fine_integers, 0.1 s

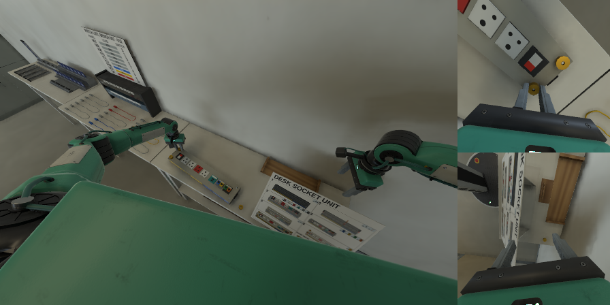R 445 -333 342, 0 0 -100, 100 5 0, 79. L 618 473 55, 0 -1 -100, -21 98 -1, 22. Base. Head 14 55. Camera 125 17 856, 55 14 -82, 24 -97 0
44504,-33267,34163,21655,22738,-48,7873,61774,47305,5542,3317,-31233,101,2228,0,0,0,2458,9616

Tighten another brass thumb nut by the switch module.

44520,-33256,34169,21660,22742,-35,7873,61780,47288,5437,-4369,-31170,83,1252,-8,-21,-4,2454,9614
